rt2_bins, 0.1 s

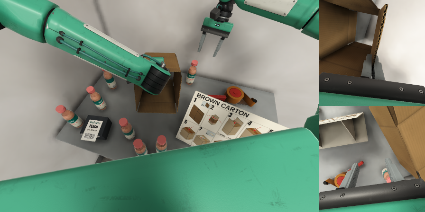R 605 -317 361, -26 22 -94, 62 79 1, 60. L 553 -84 334, 78 -17 -60, 59 -12 80, 3. Base. Head -10 58. Camera 124 -14 749, 51 -9 -85, -17 -99 0

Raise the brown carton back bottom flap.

0 128 128 128 128 128 128 115 130 126 142 130 139 136 255 128 128 128 128 128
